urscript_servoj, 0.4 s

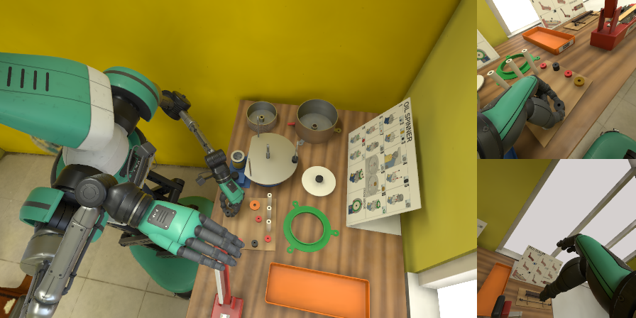R joints 133 63 -80 123 -113 93 -116, 452 -219 571, 49 -9 -87, 85 -15 50, 96, tips 15 -12 123, 21 106 124, 4 106 125, -13 107 122, -28 104 102. L joints 8 35 -38 121 34 -56 32, 363 16 39, -17 -38 -91, -92 39 0, 7, tips 15 -31 124, 15 -63 125, 7 -44 69, -10 -40 61, -21 -40 55. Torso joints 289. Base. Camera 574 -343 1129, -18 47 -86, 97 22 -8
servoj([2.3266, 1.1019, -1.3919, 2.1533, -1.9755, 1.6151, -2.0264]) # right
rq_move(0) # right
set_thumb([0.015, -0.012, 0.123]) # right
set_index([0.021, 0.106, 0.124]) # right
set_middle([0.004, 0.106, 0.125]) # right
set_ring([-0.013, 0.107, 0.122]) # right
set_little([-0.028, 0.104, 0.102]) # right
servoj([0.1427, 0.6189, -0.6587, 2.1134, 0.5978, -0.9745, 0.5508]) # left
rq_move(236) # left
set_thumb([0.015, -0.031, 0.124]) # left
set_index([0.015, -0.063, 0.125]) # left
set_middle([0.007, -0.044, 0.069]) # left
set_ring([-0.010, -0.040, 0.061]) # left
set_little([-0.021, -0.040, 0.055]) # left
set_torso([0.289])
set_base([0.000, 0.000, 0.0000])

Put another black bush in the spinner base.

servoj([0.1506, 0.6225, -0.6522, 2.1327, 0.6055, -0.9962, 0.5594]) # left
rq_move(255) # left
set_thumb([0.017, -0.047, 0.119]) # left
set_index([0.018, -0.048, 0.120]) # left
set_middle([0.007, -0.044, 0.065]) # left
set_ring([-0.010, -0.041, 0.058]) # left
set_little([-0.021, -0.040, 0.052]) # left
set_base([0.000, 0.000, 0.0001])
